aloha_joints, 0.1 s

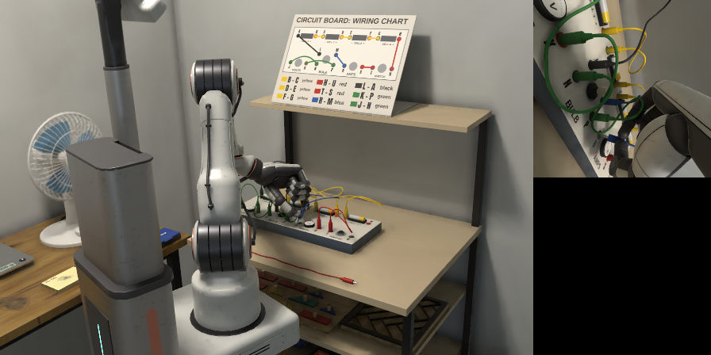R joints -53 19 118 -91 69 50, 515 255 821, 22 -67 -70, 95 31 0, 0, tips 24 52 155, 27 77 157, 9 64 90, -14 61 80, -31 59 72. Torso joints 380. Camera -537 -967 1519, 56 75 -34, 79 -61 -5
[-0.932, 0.328, 2.054, -1.584, 1.201, 0.871, 0.00, 0.024, 0.052, 0.155, 0.027, 0.077, 0.157, 0.009, 0.064, 0.090, -0.014, 0.061, 0.080, -0.031, 0.059, 0.072, 0.380]

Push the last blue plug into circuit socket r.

[-0.925, 0.334, 2.061, -1.593, 1.190, 0.888, 0.00, 0.025, 0.056, 0.153, 0.027, 0.072, 0.155, 0.009, 0.064, 0.090, -0.015, 0.061, 0.080, -0.030, 0.059, 0.072, 0.380]
